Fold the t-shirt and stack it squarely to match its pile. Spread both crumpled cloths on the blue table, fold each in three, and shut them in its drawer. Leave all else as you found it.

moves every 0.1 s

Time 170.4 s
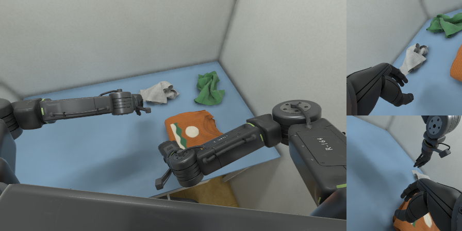C558 R493641292501600500451500587028t513519604i518559605m503560606r489560602l477562592e576583296 L461641345500600500499500400026t513480605i517441605m503441605r489441602l477439592e396575291 E506557

R473499492e461483519 L450499485500498500500
R476499492e464483516 L455500486
R478499493500499500500e468486512 L459499487500498501500
R481499494e474489509 L465499488
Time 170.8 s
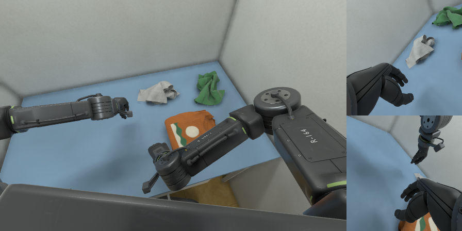C558 R486641290501600500449501586028t513519604i518559605m503560606r489560602l477562592e564578301 L448641341500600500500500400026t513480605i517441605m503441605r489441602l477439592e387570281 E506557

R484499494e477492506 L470499490
R487499495500499501500e482494504 L475499492499499500500
R490500496e487495503 L481499493
R494500497e492498501 L488499495
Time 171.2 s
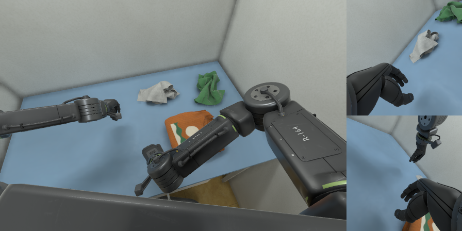C558 R480641288500600500448500586028t513519604i518559605m503560606r489560602l477562592e558576303 L438641338500600500502500400026t513480605i517441605m503441605r489441602l477439592e382567275 E506557

hold
hold
hold
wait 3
R502499499 L502500499
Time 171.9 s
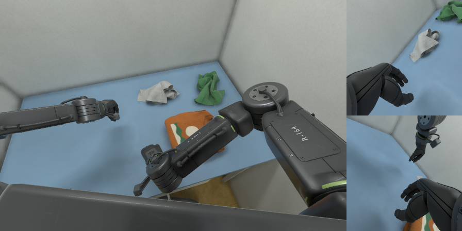C558 R480641288500600500448500586028t513519604i518559605m503560606r489560602l477562592e557576303 L437641338500600499502499400026t513480605i517441605m503441605r489441602l477439592e381566273 E506557

hold
hold
R502500499 L502499499
hold
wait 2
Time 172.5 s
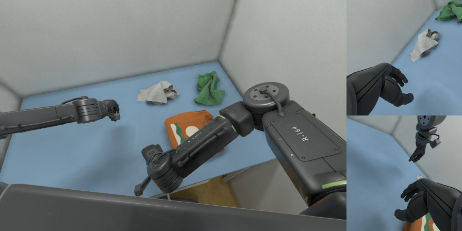C558 R480641288500600500448500586028t513519604i518559605m503560606r489560602l477562592e557576303 L437641338500600500502499400026t513480605i517441605m503441605r489441602l477439592e381566274 E506557

B503500504
B510501516
B521502533
B531504549
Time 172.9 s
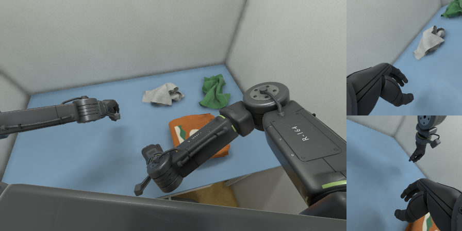C557 R480641289500600500448500586028t513519604i518559605m503560606r489560602l477562592e558576302 L437640339500600500502500400026t513480605i517441605m503441605r489441602l477439592e382566276 E506557

B539505561
B544507569
B546507572
R500499498 B544506569
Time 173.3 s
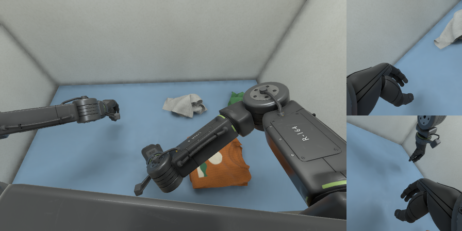C558 R480641288500600499448500586028t513519604i518559605m503560606r489560602l477562592e557576302 L437641338500600499502499400026t513480605i517441605m503441605r489441602l477439592e381566274 E506557

B539505561
B531504548
B521503533
B509501515
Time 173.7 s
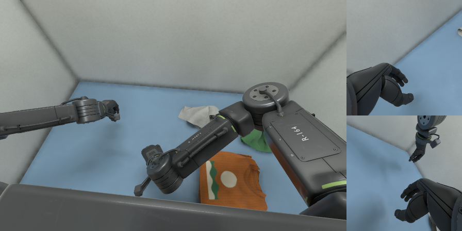C558 R480641287500600499448501586028t513519604i518559605m503560606r489560602l477562592e558576300 L438641337500600499502499400026t513480605i517441605m503441605r489441602l477439592e382566272 E506557

hold
hold
hold
hold
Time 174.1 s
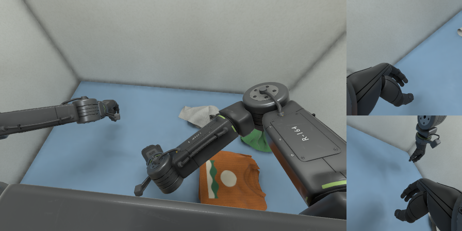C557 R480641288500600500448500586028t513519604i518559605m503560606r489560602l477562592e557576303 L437641338500600500502500400026t513480605i517441605m503441605r489441602l477439592e381566275 E506557

hold
E496498
R501499498 E486492
E476487
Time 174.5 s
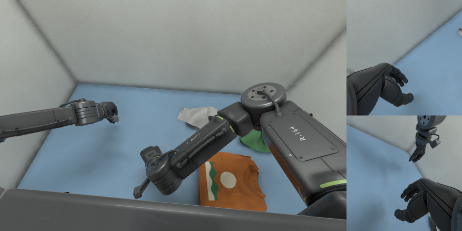C557 R480641288500600499447500585028t513519604i518559605m503560606r489560602l477562592e556576303 L436641337500600499503499400026t513480605i517441605m503441605r489441602l477439592e381566272 E505557

E476488
hold
hold
hold
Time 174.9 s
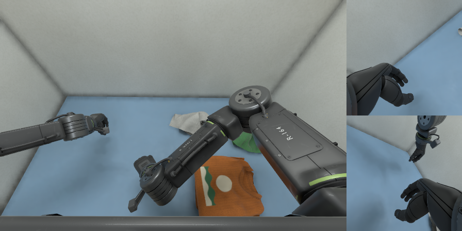C555 R475642285500600500440500580028t513519604i518559605m503560606r489560602l477562592e550577307 L427642331500600499511499401026t513480605i517441605m503441605r489441602l477439592e378567261 E500555

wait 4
R500499499
R496497500499499501500e503505498
R490492501498498502500e506512496
R483487504496497504500e511521492
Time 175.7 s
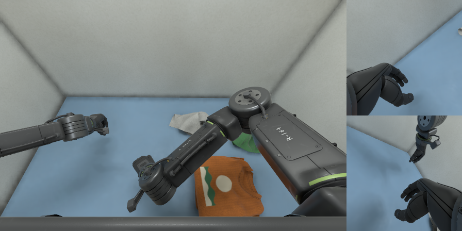C555 R474641285499600499440501580028t513519604i518559605m503560606r489560602l477562592e551578307 L427642331500600500512500401026t513480605i517441605m503441605r489441602l477439592e378567261 E500554

R479481509495497506500e516530487
R478477518494496508500e521536482
R483475531494497509500e526542476
R494476545495497509500e530546469
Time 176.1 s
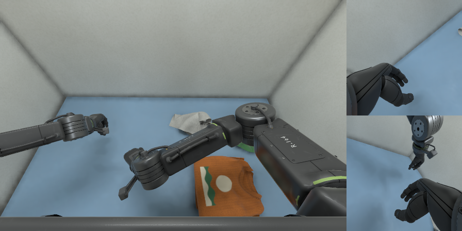C555 R467635289494600493437502577028t513519604i518559605m503560606r489560602l477562592e556588302 L427642331500600500512500401026t513480605i517441605m503441605r489441602l477439592e378567261 E500554

R510482559497499508500e534548462
R530491570500501507500e537548456
R552503576e539545450
R573516577503504501500e540540446
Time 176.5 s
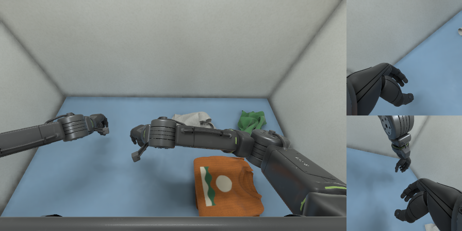C555 R469630307486598489436499576028t513519604i518559605m503560606r489560602l477562592e567603289 L427642331500600500512499401026t513480605i517441605m503441605r489441602l477439592e378567261 E500554

R591526571505505498500e539534444
R604534561506506495500e537527444
R609537548507505492500e535520447
R607536535506505490500e530514452
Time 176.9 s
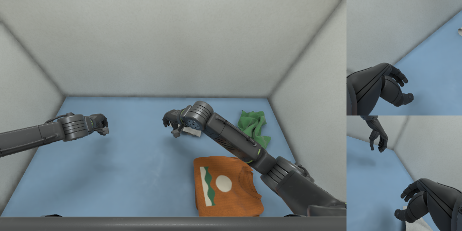C555 R501639332488599494440497580028t513519604i518559605m503560606r489560602l477562592e579613272 L427642331500600500512499401026t513480605i517441605m503441605r489441602l477439592e378567261 E500554

R597531523505504489500e525509459
R581525513504503490500e520505467
R560518507503502492500e514502477
R536510503e508501486
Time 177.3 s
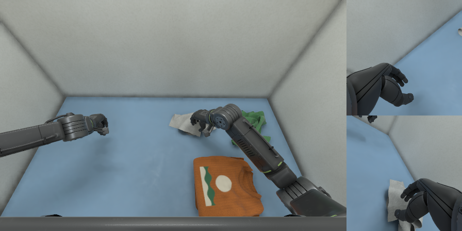C555 R529648339498600499442500582028t513519604i518559605m503560606r489560602l477562592e587615260 L427642331500600500512500401026t513480605i517441605m503441605r489441602l477439592e377567261 E500554

R517504500
hold
R502500499
hold
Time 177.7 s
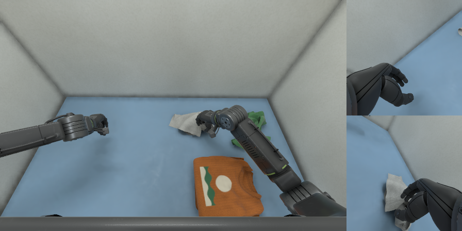C555 R533649339500600500443500582028t513519604i518559605m503560606r489560602l477562592e588615259 L427642331500600500512499401026t513480605i517441605m503441605r489441602l477439592e378567261 E500554

hold
L502499500
L504500504500503502500
L511500513500508504500e507509512
L519501524500514507500e514517521
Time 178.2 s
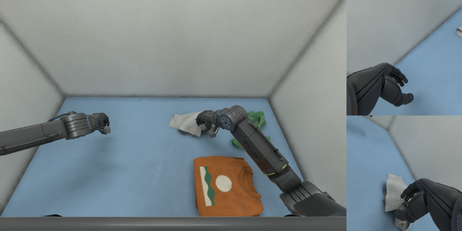C555 R533649339500600500443500582028t513519604i518559605m503560606r489560602l477562592e588615259 L429642333498600499507500400026t513480605i517441605m503441605r489441602l477439592e378568263 E500554

L530502535499521509500e522526529
L541503542499526511500e530533535
L552503547498531511500e540540539
L562504546498534509500e549546538
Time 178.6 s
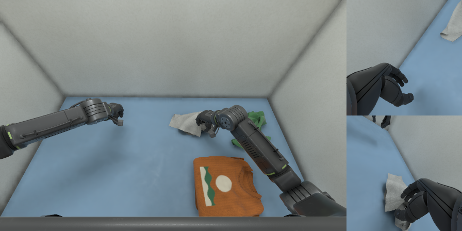C555 R533649339500600500443500582028t513519604i518559605m503560606r489560602l477562592e588615258 L441643347486599500478497402026t513480605i517441605m503441605r489441602l477439592e386577273 E500554

L569505543497536506500e557550534
L574508535496536503500e564552528
L575511526496536499500e569550522
L574515516496535495500e570547514
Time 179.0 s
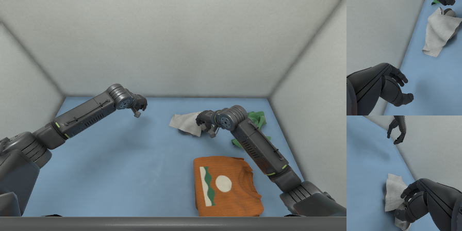C555 R533649339500600500443500582028t513519604i518559605m503560606r489560602l477562592e588615258 L464646358483599501442491419026t513480605i517441605m503441605r489441602l477439592e405593283 E500555

L570518507496533491500e568541507
L564519500497530489500e563535502
L556518494497525489500e555528498
L545515491498520490500e544520496
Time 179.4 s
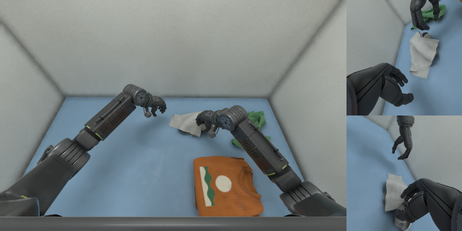C555 R533649339500600500443500582028t513519604i518559605m503560606r489560602l477562592e587615258 L484652359494600500419495442026t513480605i517441605m503441605r489441602l477439592e425605284 E500554

L532510492499514492500e531513496
L518506494500508495500e518507497
hold
hold
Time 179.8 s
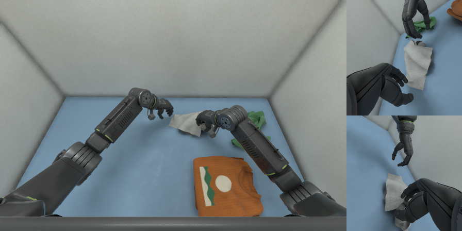C555 R533649339500600500443500582028t513519604i518559605m503560606r489560602l477562592e587615258 L490654357500600500413499450026t513480605i517441605m503441605r489441602l477439592e433608283 E500554

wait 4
L499499499
hold
hold
L499499499
hold
hold
R499500499m500499500r500499500 L500500499t500499500i500501500r500501500
R499503499t500501500l500499500 L502504499t500498500r500503500l500503500
R499507500 L505509499t500493498i500504499m500502499
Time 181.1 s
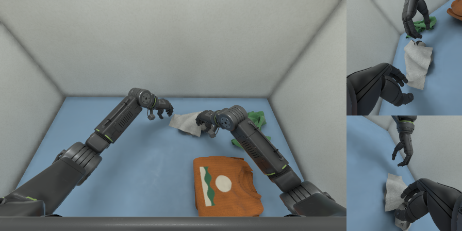C555 R533649339500600500443500582028t513519604i518559605m503560606r489560602l477562592e587615258 L490654358500600500413500450026t513479605i517441605m503441605r489441602l477439592e433608283 E500554

R499513501 L508516500t500499500i500501500m500501500
R498517502501500500500 L511521500t500494499i500503500m500502500
R498520502 L513524500t501491498i500505499m500502500
R498520502 L513525500t500501500i500501500
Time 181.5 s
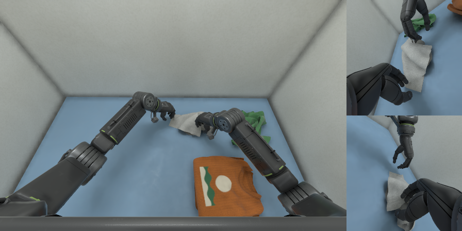C555 R533654339500600500443500582027t513520604i518559605m503559606r489559602l477561592e586616258 L494661358500600499413500450016t513473604i517445605m503443605r489444602l477442592e437609284 E500554

R498518501 L511522500m500501500
R498515501 L509518500501500500500
R499509500 L506511499
hold
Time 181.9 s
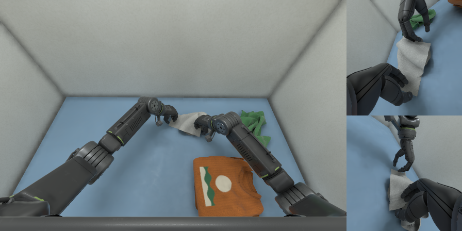C555 R532660340500600500443500582027t513520604i518559605m503559606r489559602l477561592e584617257 L497667358500600500413500450020t513476604i517445605m503444605r489444602l477442592e442609284 E500554

hold
hold
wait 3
R498499499
hold
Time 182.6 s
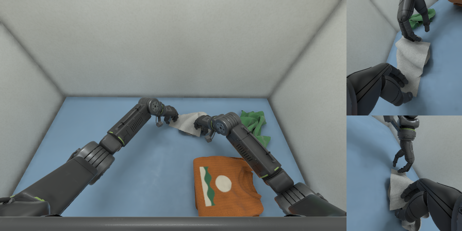C555 R532660340500600500443500582027t513520604i518559605m503559606r489559602l477561592e584617257 L497668358500600500413500450020t513477604i517445605m503444605r489444602l477442592e442609284 E500554

hold
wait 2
L500500499
R500502499502501501500 L500501499
R500504498504503502500 L501502499
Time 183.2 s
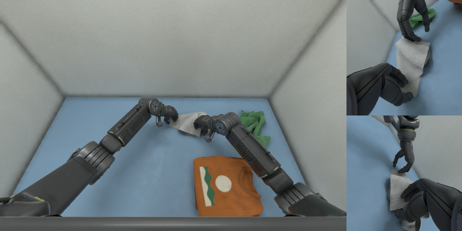C555 R532660340500600501443499582027t513520604i518559605m503559606r489559602l477561592e584617257 L497668358500600500413500450020t513477604i517445605m503444605r489444602l477442592e442609284 E500554

R500506496507506504500 L501504499
R501507495510508505500 L501505499
R501507494512509507500 L501507498
R501507494512509507500 L501507498
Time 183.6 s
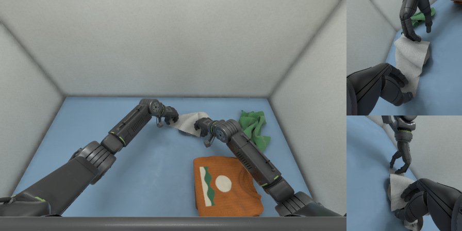C555 R532662340495599510449489586027t513520604i518559605m503559606r489559602l477561592e584619251 L498670358500600500413500450020t513477604i517445605m503444605r489444602l477442592e443609284 E500554

R501507495512509507500 L501508498
R501508496510508505500 L500508499
R501508497507505503500 L500508499
R500507498504503502500 L500508499
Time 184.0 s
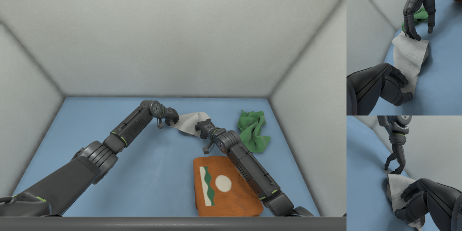C555 R532665339490597522458476588027t513520604i518559605m503559606r489559602l477561592e581622243 L498672359500600501413500450020t513477604i517445605m503445605r489444602l477442592e445609285 E500554

R500505498 L499508499t500500501
L499507499
L499505499t500497500i501500500r500504500l500505500
R500501501 L499504499t501493498i500503499m500501500r500506500l500506500
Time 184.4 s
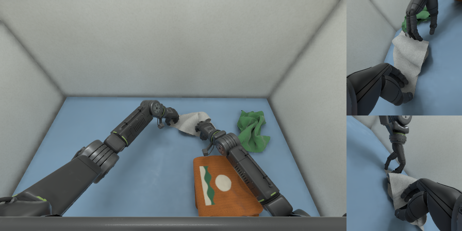C555 R533666339489597524459474588027t513520604i518559605m503559606r489559602l477561592e580622243 L498672359500600501413500450019t513477604i518446605m503445605r489445602l477442592e445609286 E500554

R500501501 L499503499t501492498m500502500
L499502498t500494499i500502500m500501500
Lt500498500
R499500499 Lt500501501l500501500
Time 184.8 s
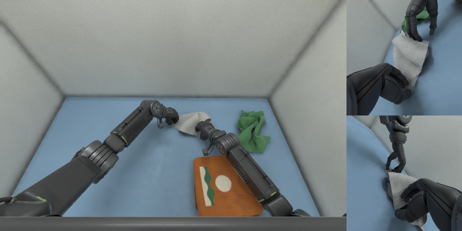C555 R532667339489597523459474588027t513520604i518559605m503559606r489559602l477561592e580622242 L498672359500600500413500450010t513470603i518448604m503447604r489450602l477447592e445609285 E500554

Lt500502501m500500501r500501500l500502500
Lt500503501r500502500
hold
R500500499 Ll500501500
Li500499501
Lt500503501
Rt500504500i500496500m500494500r500494500l500495500 Lt500499500i500501500m500501500
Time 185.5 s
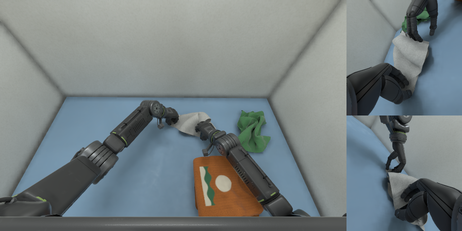C555 R533667339489597523459474588027t513520604i518559605m503559606r489559602l477561592e580622242 L498672359500600501413500450012t513472604i518449605m503447605r489452602l476450592e445609285 E500554

L499502499t500493498i500504499m500503500r500501500l500501500
Rt500504500i500496500m500494499r500494500l500495500 L500502499t501488496i500507498m500504499
Rt500504500i500495500m500494499r500494500l500494500 Lt501489496
Rt500504500m500494500r500494500l500494500 Lm500502500r500501500l501501500
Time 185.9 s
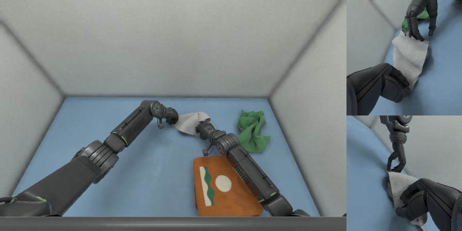C555 R533667339489597523459474588015t513525604i518554605m503551605r489551602l476554592e580622242 L498672359500600501413500450001t513465602i518453604m503451604r489453602l476451592e445609285 E500554

Ri500495500r500494500l500494500 L499501498t501493498i499504499l501501500
Rt499504500i500495500m500495500r501494500l501494500 Lm500502500r500502500
Rt499504500i500495500m500494500r501494500l501494500 L499502498l500501500
Rt500504500i500495500r500494500l500494500 Lt501492498i500505499m500502500l500502500
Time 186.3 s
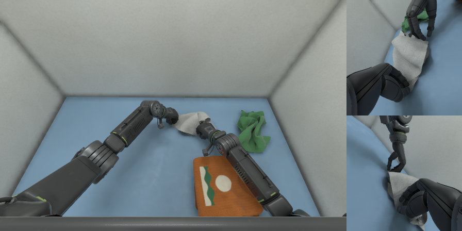C555 R533667339489597523459474588005t512529604i518548605m503545606r490544603l477547592e580622242 L498672359500600501413500450001t513465602i517452604m503451604r489454602l477452592e445609285 E500554

Rt500505500i500495500m500495500r500494500l500494500 Lt501492497r500501500
R499500500t500505500i500495500m500494500r500495499l500494500 Li500506498m500503499r500502500
Rt500505500i500494500 L499502499t501491497l500501500
R499501500t500503500i500498500m500500499r500502500l500501499
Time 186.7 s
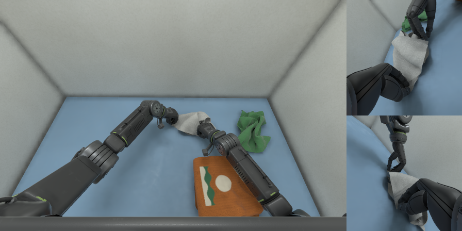C555 R532667339489597523459474588000t513533605i518543606m503539606r490539602l477540592e580622242 L498672359500600501413500450000t513465603i517453604m503452604r489456602l477454592e445609285 E500554

Rt500506499i500496499 L500502499
Rt500503499i500498499r500503500 Li500506498l500501500
Rt500504499l500502500 L501501499
hold
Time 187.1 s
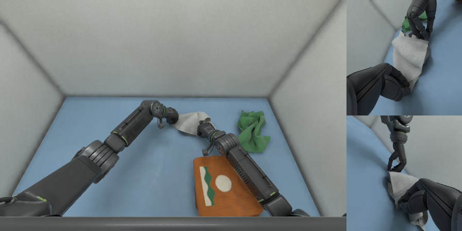C555 R532667339489597523459474588000t512534605i518541605m503541605r490542602l477543591e580622243 L499672359500600501413500450000t513465603i518453604m503452604r489456602l477455592e445609285 E500554

L501502499
Lt501490496m501503499
L501502499
Rt501504499
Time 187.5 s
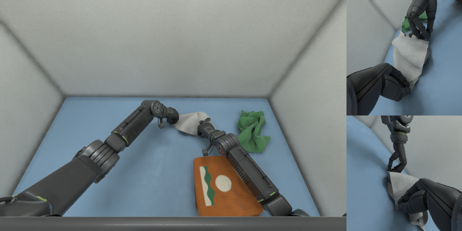C555 R532667339489597523459474588000t512534605i518541605m503541605r490542602l477544591e580622243 L499672359500600501413500450000t513466603i518453604m504453604r489456602l477455592e446609285 E500554

Li499506498
L500501499r500501500
hold
hold
hold
L499502499
hold
Rt501503499
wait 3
R500497500t500504499 L497499499
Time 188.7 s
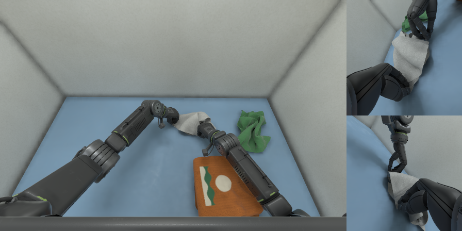C555 R532667339489597523459474588000t512533605i518541605m503541605r490542602l477544591e580622243 L499672359500600500413500450000t513466603i517453604m504453604r489457602l477455592e446608286 E500554

R500494500 L495495498500499500500
R501490499 L492489498
R501486499 L490482497500498500500i500507498
R502482498 L489478496500497500500
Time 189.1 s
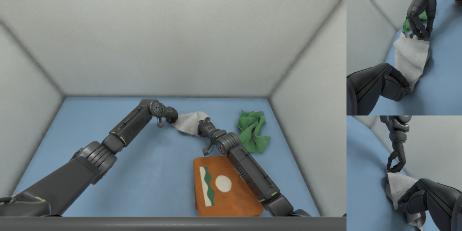C555 R533665339489597523459474588000t512534605i518541605m503541605r490542602l477544591e581622242 L498670358500600500414500449000t513465603i517453605m504453604r489457602l477455592e443609284 E500554

R502481498 L488477495499496500500
R502481499 L488477496l500501500
R502482499 L488477496500497500500m500503499
R502482499 L488477496500497500500
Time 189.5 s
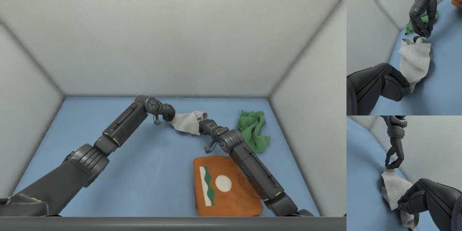C555 R533659339489597523459474588000t512534605i518541605m503541605r490542602l477544591e583621242 L494662358500600500416500446000t513466603i517453605m504453604r489457602l477456592e437610282 E500554

R502482499 L489478496500497500500
R501484499 L490481496500497500500t501489496
R501488499 L493485497
R501492499 L495491498r500501500
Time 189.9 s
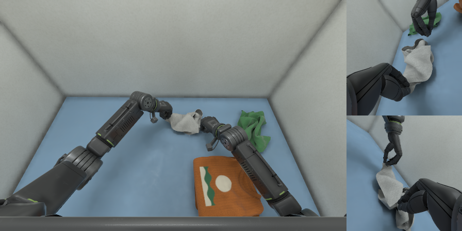C555 R534654339489597523459474588000t512534605i518541605m503541605r490542602l477544591e584620243 L491656357500600500417500444000t513466603i517453605m504453604r489457602l477456592e433610281 E500554

Li500508497
L499498499
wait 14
Rt501504499
hold
hold
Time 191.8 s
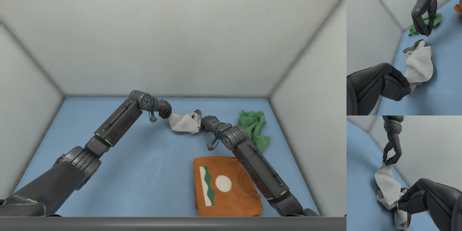C555 R534653339489597523459474588000t512534605i518542605m503541605r490542602l477544591e584620243 L490655356500600500418500443000t514465603i518453605m504453604r489458602l477456592e433610281 E500554

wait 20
R499500499500499500500t501502499i500501500m500502500r500502501l500502501
R499500499501498500500t501491501i501510502m500508501r500508501l499510502
Rt501479500i501523501m500520501r499523501l498520502
R500499499502497501500t501479500i500527500m500523501r500526500l500522500
R500499499502497501500t500481499i499519499m501517500l500516499
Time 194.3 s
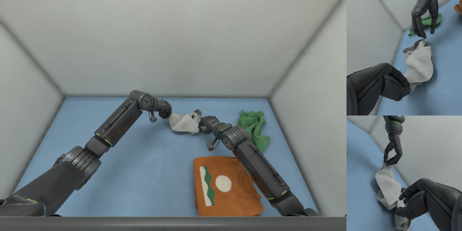C555 R534653339489596524458473587027t513519605i519559607m503558606r489561603l475561594e585620243 L490655356500600500418500443000t514465603i518453605m504453604r489458602l477456592e433610281 E500554

R500499499502496502500i499512498m501513499r501510499l501510499
R500500499502496502500r500504499l501507499
R499500499503495502500
R499501499503494502500
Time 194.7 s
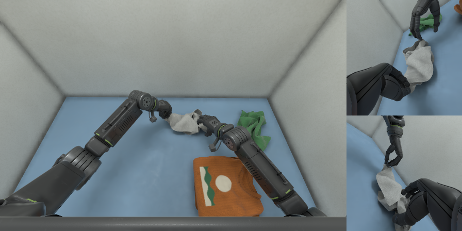C555 R534653339486596525455471584049t513509605i518570605m504570605r490571602l476572592e588618243 L490655356500600500418500443000t514465603i518453605m504453604r489458602l477456592e433610281 E500554

R499501499504493502500
R499501499504493503500
R499502499504493503500
R499502499504492503500
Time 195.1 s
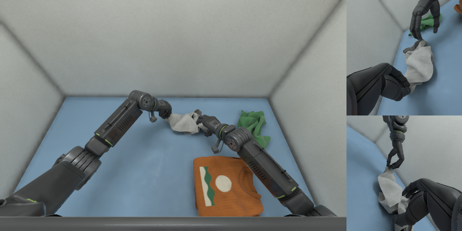C555 R534654339481594528449466579050t513508605i518571605m504571605r489571602l477573592e592616244 L490655356500600500418500443000t514465603i518453605m504453604r489458602l477456592e433610281 E500554

R499502499504492503500
R498502500504492503500
R498503499504492504500
R498503500504492503500
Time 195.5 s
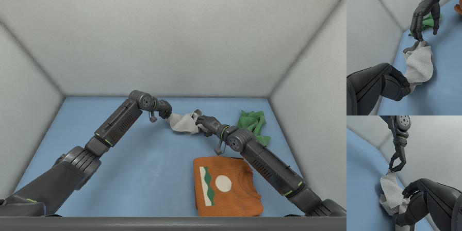C555 R533655339475592531443461572050t513508605i518571605m504571605r489571602l477573592e597612247 L490655356500600500418500443000t514465603i518453605m504453604r489458602l477456592e432610281 E500554

R498503499505492503500
R498503500505492503500
R499503499504492503500
R498504500503493503500e517475527
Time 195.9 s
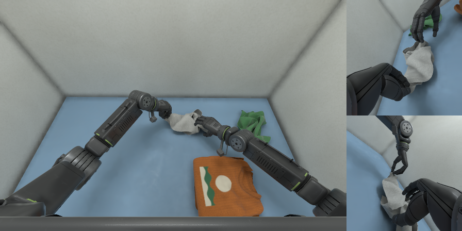C555 R532656339470590533439455566050t513508605i518571605m504571605r489571602l477573592e602607253 L490655356500600500418500443000t514465603i518453605m504453604r489458602l477456592e432610281 E500554

R500506500503495503500e512479524
R499508501502496502500e501494512
R499509501502497502500e490510497
R497509501502497502500e482521489
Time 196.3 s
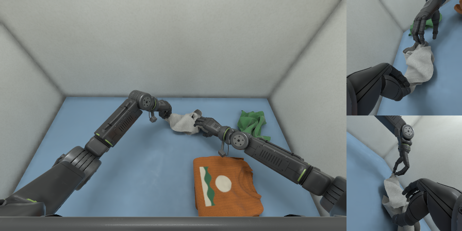C555 R532658340465588533436452560050t513508605i518571605m504571605r489571602l477573592e604603257 L490655356500600500418500443000t514465603i518453605m504453604r489458602l477456592e432610281 E500554

R497509501502497502500e478524486
R497509502502497502500
R497508502502497502500
R496506502502497502500
